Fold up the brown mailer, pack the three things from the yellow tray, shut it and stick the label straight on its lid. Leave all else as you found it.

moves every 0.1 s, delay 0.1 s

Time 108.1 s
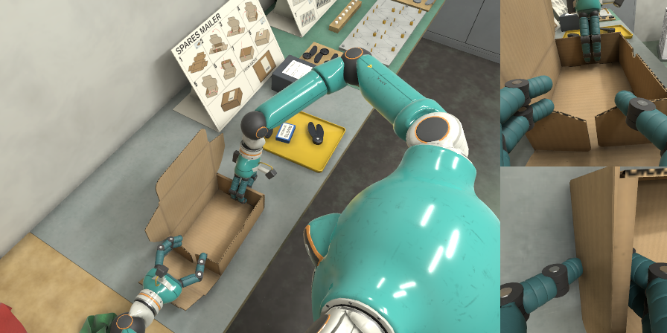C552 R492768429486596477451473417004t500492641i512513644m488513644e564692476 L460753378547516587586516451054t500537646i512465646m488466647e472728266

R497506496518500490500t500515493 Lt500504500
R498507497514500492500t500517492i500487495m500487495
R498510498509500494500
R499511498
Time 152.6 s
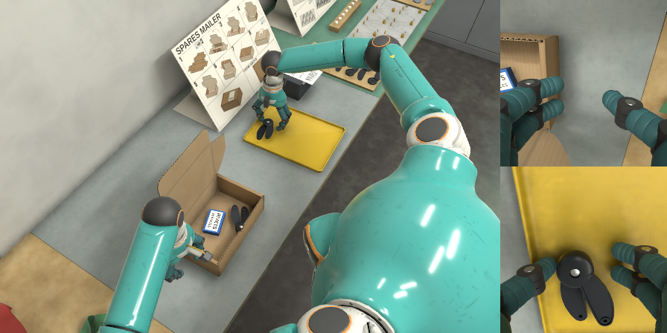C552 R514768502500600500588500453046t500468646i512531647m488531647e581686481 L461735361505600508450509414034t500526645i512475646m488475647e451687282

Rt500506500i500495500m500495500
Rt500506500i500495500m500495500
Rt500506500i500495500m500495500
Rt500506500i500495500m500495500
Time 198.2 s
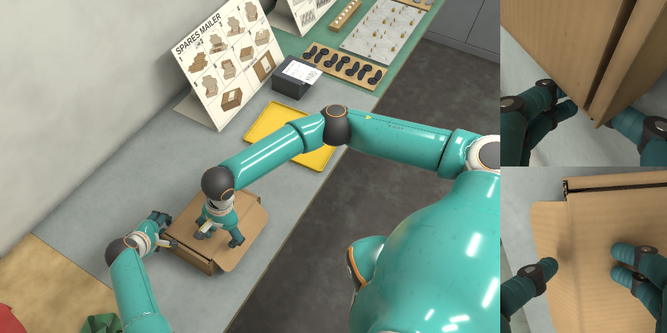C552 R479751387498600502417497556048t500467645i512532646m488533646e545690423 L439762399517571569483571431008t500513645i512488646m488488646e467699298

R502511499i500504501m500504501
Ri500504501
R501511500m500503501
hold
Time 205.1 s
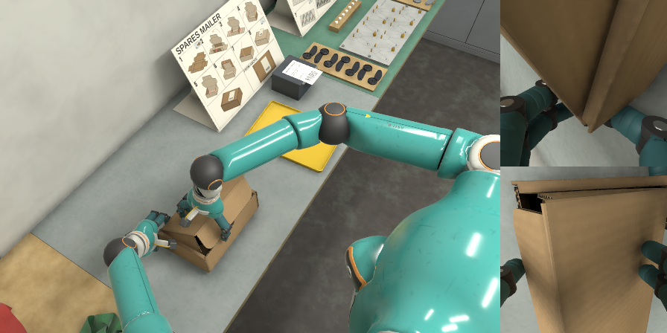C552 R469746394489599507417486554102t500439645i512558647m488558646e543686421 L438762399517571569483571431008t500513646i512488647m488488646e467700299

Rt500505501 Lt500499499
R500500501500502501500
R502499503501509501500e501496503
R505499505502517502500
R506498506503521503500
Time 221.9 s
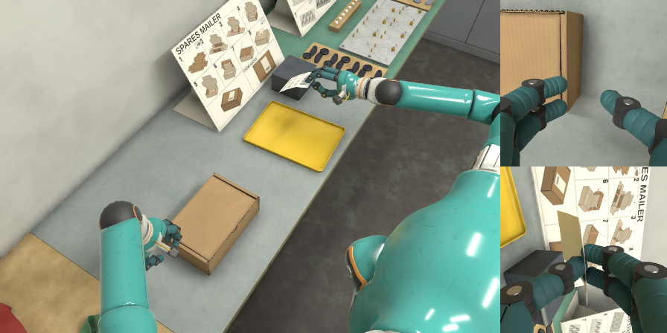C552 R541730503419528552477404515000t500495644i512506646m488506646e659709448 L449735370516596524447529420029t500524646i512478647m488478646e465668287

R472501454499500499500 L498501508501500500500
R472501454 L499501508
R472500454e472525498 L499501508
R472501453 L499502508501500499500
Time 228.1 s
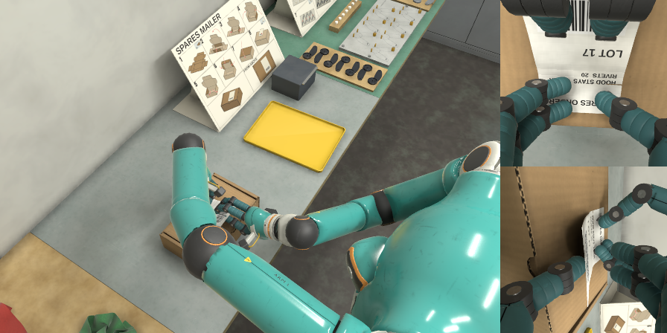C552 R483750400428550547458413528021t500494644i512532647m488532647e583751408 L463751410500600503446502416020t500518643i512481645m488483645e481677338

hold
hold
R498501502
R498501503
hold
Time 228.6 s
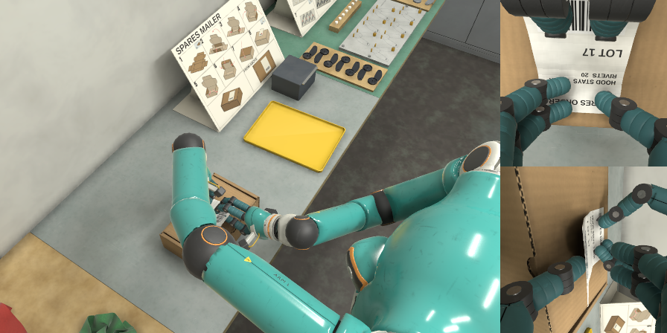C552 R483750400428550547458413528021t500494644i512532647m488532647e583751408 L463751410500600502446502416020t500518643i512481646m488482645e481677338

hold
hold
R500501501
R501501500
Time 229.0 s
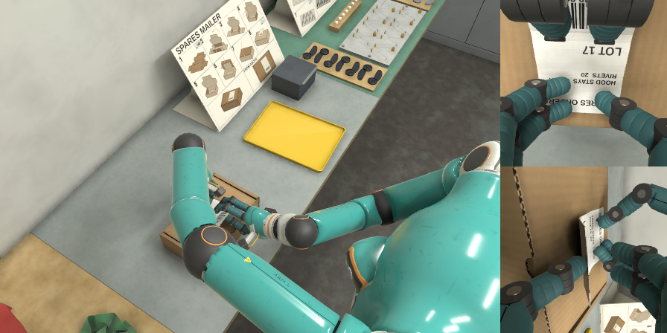C552 R483750400427550547458413528021t500494644i512532647m488532647e583751408 L463751410500600503446502416020t500518643i512481646m488482645e481677338

R502501499
R502500499
R502500499
R502500499e500499503
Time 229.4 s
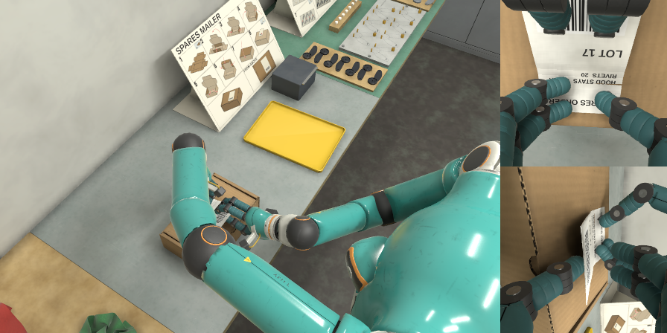C552 R483750400428550548458413528022t500493645i512532647m488532647e583752408 L463751410500600502446502416020t500518643i512481646m488482645e481677338

R502500499t500502499
R502500499
R503500498
hold
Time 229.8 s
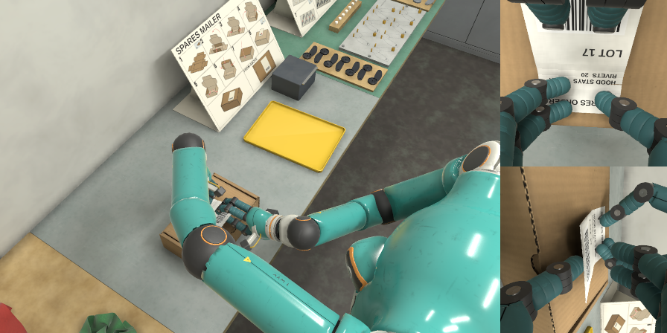C552 R484750400428550548458413528022t500493645i512532647m488532647e583751409 L463751410500600502446502416020t500518643i512481646m488482645e481677338

R502500498
R503500498
hold
R503500497
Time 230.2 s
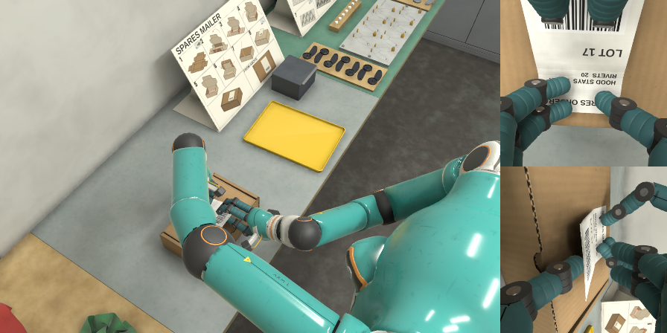C552 R485750400428550548458413528023t500492646i512532647m488532647e584752409 L463751410500600502446502416020t500518643i512481646m488482645e481677338

hold
R503499497
R503499497
R503500497
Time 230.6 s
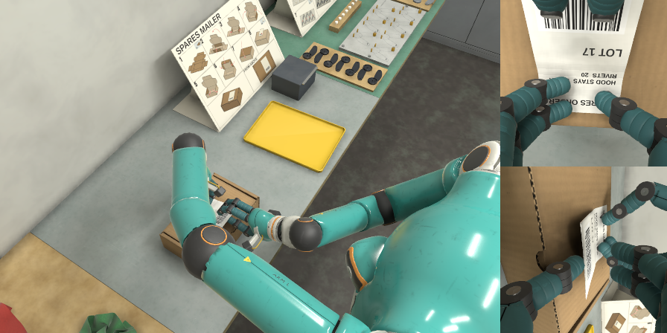C552 R485750399428550548458413527023t500492646i512532647m488532647e584752408 L463751410500600502446502416020t500518643i512481646m488482645e481677338

R503500497
R503500497
R503500497
R502500499i500501500m500501500
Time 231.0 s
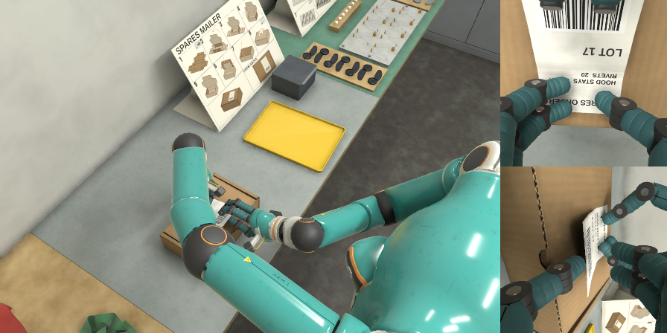C552 R486750398428550548458413527021t500494645i512532647m488532647e585752408 L463751410500600502446502416020t500518643i512480646m488482645e481677338

R501501499i500502500m500502500
R502501499
R503501498m500502500
R503501498
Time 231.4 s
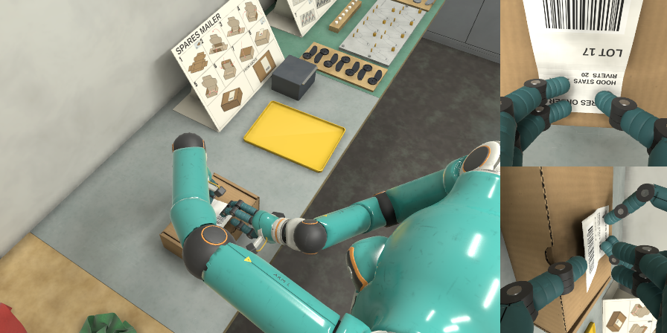C552 R488750397428550547458413528022t500494644i512533647m488533647e585752408 L464751410500600503445502416020t500519643i512480646m488482645e481677338

R505500497i500501500
R508498495
R510496494
R510496494
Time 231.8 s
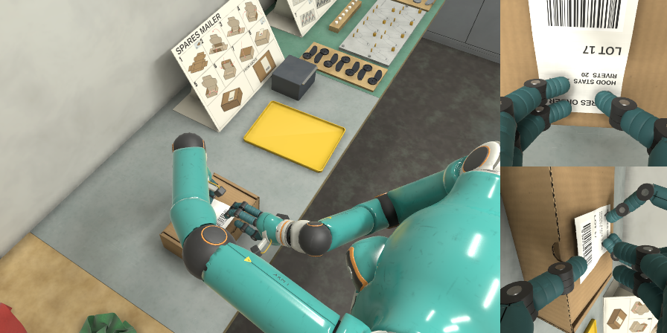C552 R490749396427550547458413528023t500494644i512534647m488534647e587753407 L464751410500600503445502416020t500519643i512480646m488482645e481677338

R506498496
hold
hold
hold
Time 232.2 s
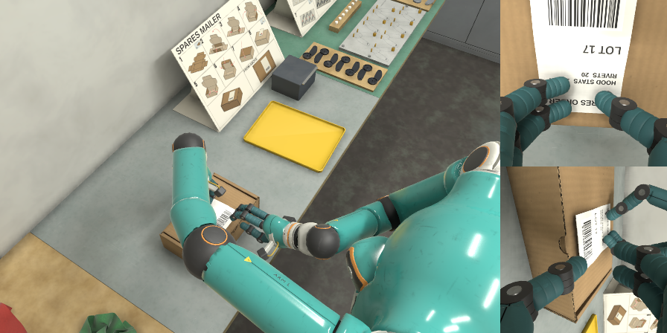C552 R493748393427550547458413528023t500494644i512534647m488534647e588754406 L464751410500600503445502416020t500519643i512480646m488482645e481677338

R512493511498500498500t500477501i500495500m500495500 L501504501t500504502i500498501
R526486521497500495500i500496500m500496500e511499515 L503496500t500505502i500497501m500495501
R532483526497500494500t500479501e512498518 L510495494t500506502i500497501m500495501
R531483524497500494500t500491500e511497516 L517496489i500497500e490487485
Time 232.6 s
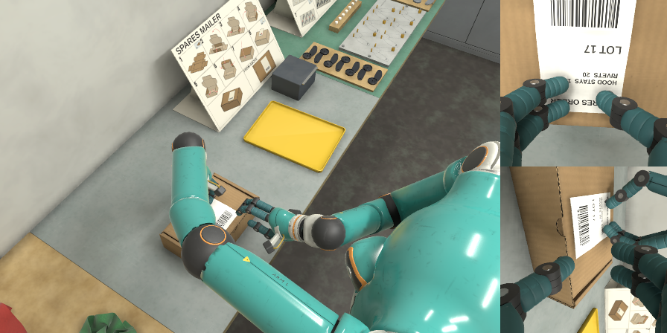C552 R499745398429553546455415530036t500478646i512531647m488531647e590754409 L464750410501600502445503416025t500521645i512478647m488479646e480677338

R532485523496500494500t500496500e511498514 L513506490
R531485522496500494500e509497512 L505512496
R525489519497501495500e507497510 L501513500t500501500m500499500
R517492514498501496500e504497507 L501508500
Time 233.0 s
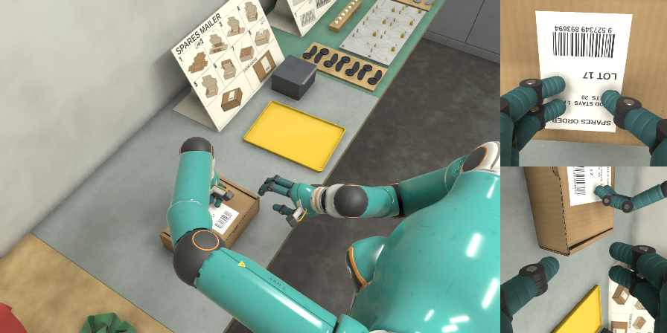C552 R513737407434561543449421534044t500469646i512530647m488530647e594753415 L469751407501600503445503416031t500524645i512476647m488476647e478674334

R508497508e501500503 L500502500
R502500503 L502497499t500501501
L510495494
L517496489
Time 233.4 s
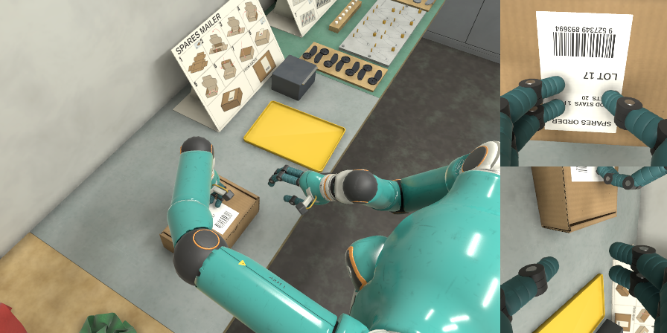C552 R517735411436564542446424535044t500469646i512530647m488530647e595753417 L469751407502600502445503416032t500525645i512476647m488476647e478674334

L513506491
L505513496
L501512500
L500507501
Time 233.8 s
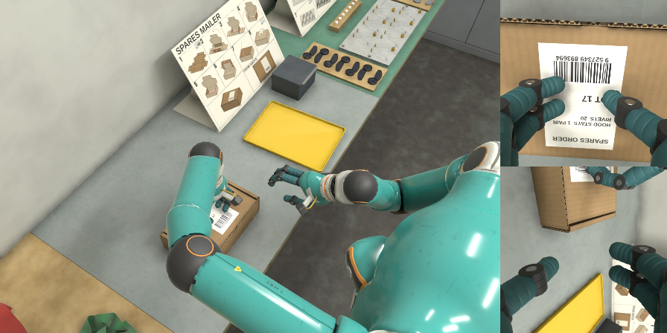C552 R517735411436564542446423535044t500469646i512530647m488530647e595753417 L474751404501600503445503416033t500526646i512476647m488476647e476672331

L500502500
L502497499
L510495494
L516496489e496489491
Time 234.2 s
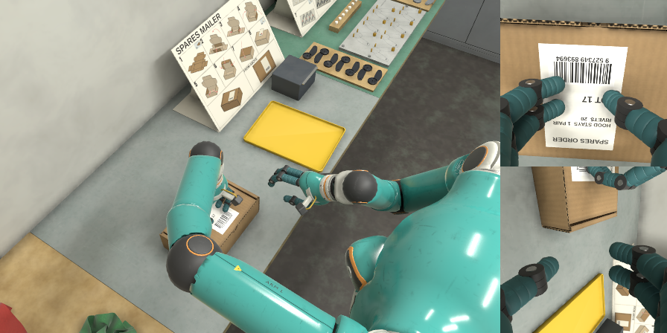C552 R517736411436564542446424535044t500469646i512530647m488530647e595753417 L474751403502600502445503416033t500526646i512476647m488476647e476672331

L513505491
L505513497
L501511500
hold
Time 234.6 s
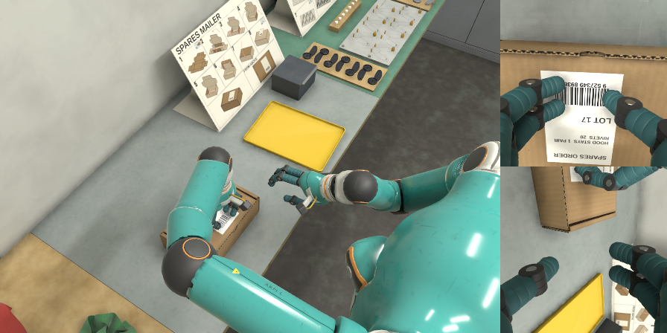C552 R517735411436564542446423535044t500469646i512530647m488530647e595753417 L479751400502600503445503416033t500526645i512476647m488476647e475670328

L500500500
L499491499501500499500
L496477493503500498500
L492467483504500498500
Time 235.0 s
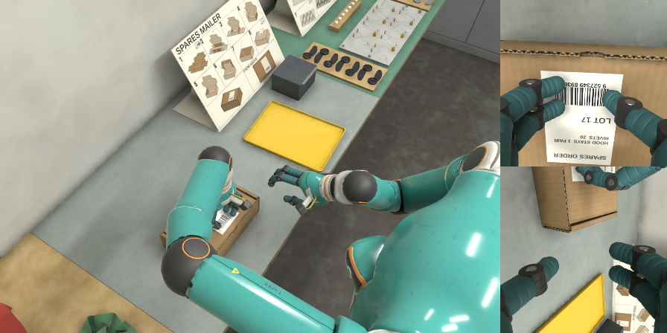C552 R517736411436564542446424535044t500469646i512530647m488530647e595753417 L479750400502600503445503416033t500526646i512476647m488476647e474670328

L486473471503500498500e487482463
L480484462502500498500e487486457
L478491459502500498500e488492454
L477490459502500498500e491493454
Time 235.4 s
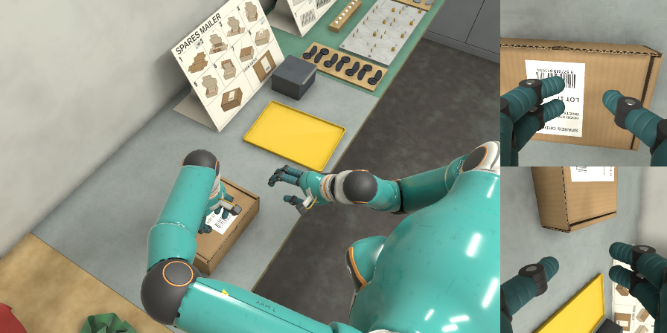C552 R517735411436564542446423535044t500469646i512530647m488530647e595753417 L474739389504600508446509416033t500526646i512476647m488476647e469663313

L478490458501500498500e494495455
L479491459501500499500e497495457
L482493467501500499500e499496465
L487495476
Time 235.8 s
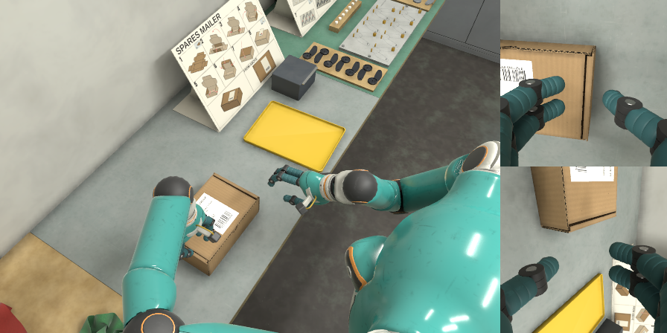C552 R517735411436564542446423535044t500469646i512530647m488530647e595753417 L464735371506599511446513417033t500526646i512476647m488476647e466660293

L493498488500500499500
hold
L500501500
hold
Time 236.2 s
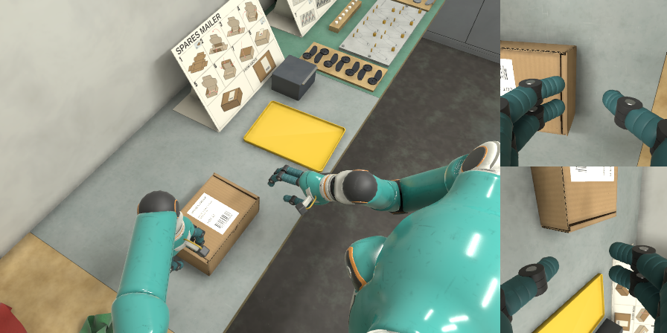C552 R517735411436564542446423535044t500469646i512530647m488530647e595753417 L461733365508599512446514417033t500526646i512476647m488476647e466659286

hold
hold
R501500499
hold
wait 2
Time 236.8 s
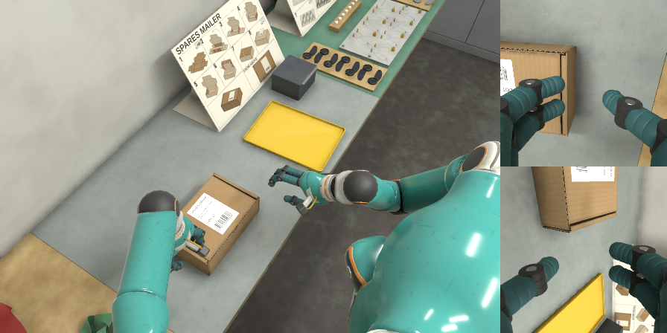C552 R518735411436564542446423535044t500469646i512530647m488530647e595753417 L461733365508599512446514417033t500526646i512476647m488476647e466659286

hold
hold
hold
hold
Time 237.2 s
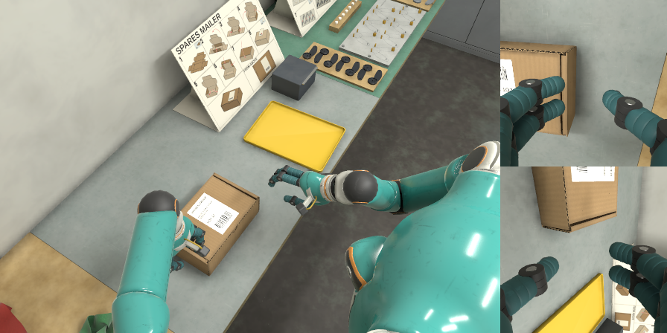C552 R518735411436564542446423535044t500469646i512530647m488530647e595753417 L461733365508599512446514417033t500526646i512476647m488476647e466659286

hold
hold
hold
hold
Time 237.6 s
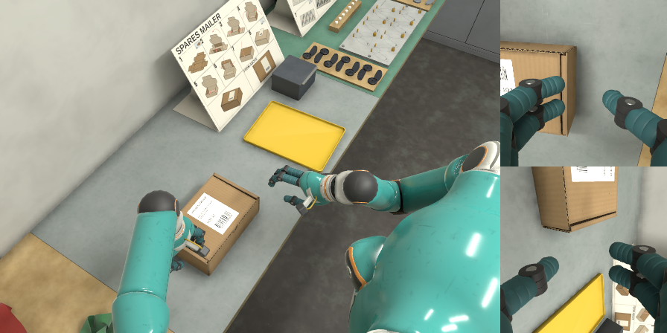C552 R518735411436564542446423535044t500469646i512530647m488530647e595753417 L461733365508599512446514417033t500526646i512476647m488476647e466659286

done
